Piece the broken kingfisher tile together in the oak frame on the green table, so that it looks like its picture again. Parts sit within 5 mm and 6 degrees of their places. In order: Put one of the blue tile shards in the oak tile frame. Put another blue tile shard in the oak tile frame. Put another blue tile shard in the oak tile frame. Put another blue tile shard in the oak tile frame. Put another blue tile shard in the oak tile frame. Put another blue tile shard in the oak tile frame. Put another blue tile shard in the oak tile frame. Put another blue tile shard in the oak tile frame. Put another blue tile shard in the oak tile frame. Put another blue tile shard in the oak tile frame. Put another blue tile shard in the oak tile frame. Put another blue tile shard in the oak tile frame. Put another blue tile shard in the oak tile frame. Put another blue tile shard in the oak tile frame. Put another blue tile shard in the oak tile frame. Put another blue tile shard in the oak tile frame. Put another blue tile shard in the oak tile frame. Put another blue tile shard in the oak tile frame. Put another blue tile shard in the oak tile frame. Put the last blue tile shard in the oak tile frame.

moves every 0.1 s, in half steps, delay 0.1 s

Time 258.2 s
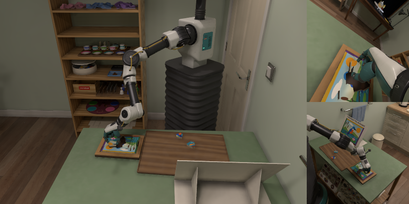C529 R440713518499600501402498520026t515518624i515574625m507545567r491541559l479540554e469610574

hold
R503498503
R503502503501502501500
R504504504
R503504503
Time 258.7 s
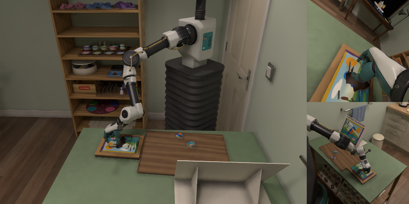C529 R441713518498600501402498520026t515518624i515574625m507545567r491541559l479540554e469612575

R503502503499500501500
R503500500
hold
R500494503
R500494503
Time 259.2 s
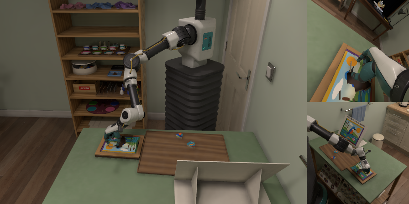C529 R441715518498600501402498521026t515518624i515574625m507545567r491541559l479540554e470616577

R500494503
R499494501
R499494501
R501496499502500511500
R507500499505500526500
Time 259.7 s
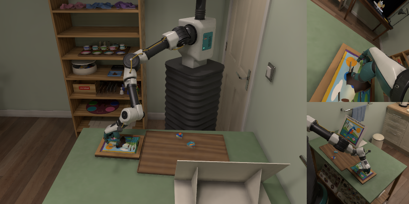C529 R440715518497600501402497521026t515518624i515574625m507545567r491541559l479540554e470617578

R513502499505500528500
R513502502505500526500
hold
R506498500501500507500
hold
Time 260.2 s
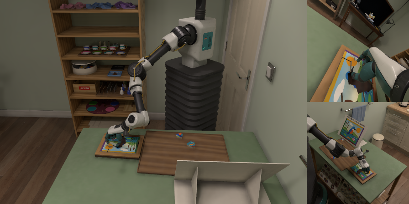C529 R441716518479598505404479521026t515518624i515574625m507545567r491541559l479540554e477632581

hold
hold
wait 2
R504498502
hold
hold
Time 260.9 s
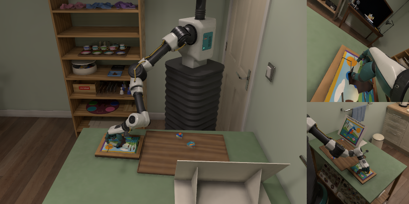C529 R441716518479598505405478521026t515518624i515574625m507545567r491541559l479540554e477632581

hold
Rt501504500i500496500
Rt500501500i500499500
Rt500499500i500501500
Rt500497500i500503500
Rt500496500i500504500
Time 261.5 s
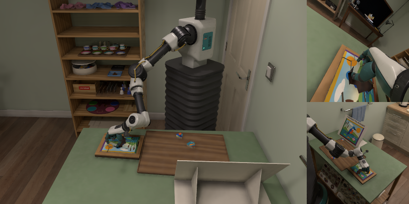C529 R441716518479598505405478521028t515517624i515575625m507545567r491541559l479540554e477632581

hold
Ri500503500m500499504r500500502l500500502
Rm500499505
Rm500500505
Ri500501500m500500504r500500502l500500502
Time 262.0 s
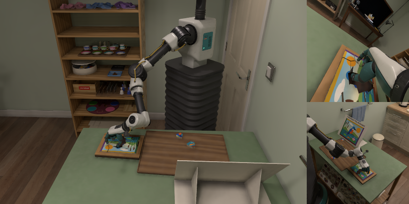C529 R441716518479598505405478521033t515514624i515579625m507544571r491541561l479540556e477632581

hold
Rr499500502l500500502
Rr499500502l500500502
hold
R508494506r500500502
R521494513
R526494517l501499501
